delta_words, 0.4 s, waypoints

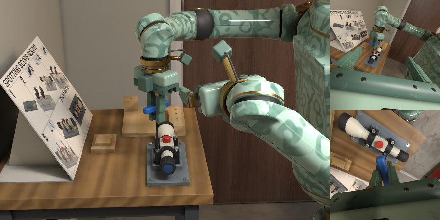R -28 516 1247, 1 100 0, 70 0 -72, 15. L 87 339 959, -22 18 96, 96 -10 24, 110. Base. Camera 666, -1 37 93, 100 1 0

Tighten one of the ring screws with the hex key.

R up 5 ccw 8 close 15 L right 0 tipaway 0 B500500500
